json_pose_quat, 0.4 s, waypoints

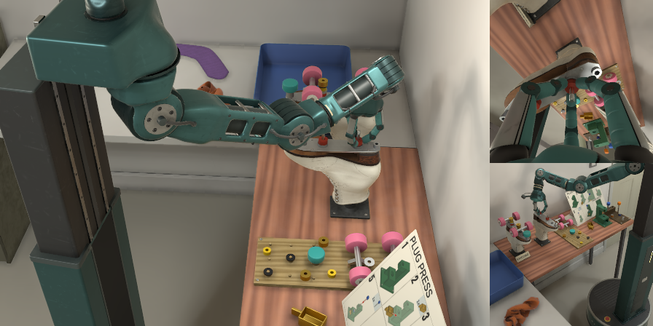R 446 441 251, 0 0 -100, 61 -79 0, 17, tips 0 -16 152, 15 8 152, -15 9 152. Base. Camera 466 -884 1261, -18 75 -64, 98 22 -2
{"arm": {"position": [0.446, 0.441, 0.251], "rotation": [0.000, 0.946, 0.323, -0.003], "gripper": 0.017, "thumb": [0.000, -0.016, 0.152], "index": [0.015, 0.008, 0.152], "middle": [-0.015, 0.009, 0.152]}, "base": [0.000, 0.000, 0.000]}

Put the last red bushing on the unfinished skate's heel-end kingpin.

{"arm": {"position": [0.446, 0.441, 0.249], "rotation": [0.000, 0.949, 0.316, -0.001], "gripper": 0.003, "thumb": [0.000, -0.014, 0.149], "index": [0.010, 0.006, 0.149], "middle": [-0.010, 0.006, 0.148]}, "base": [0.000, 0.000, 0.001]}
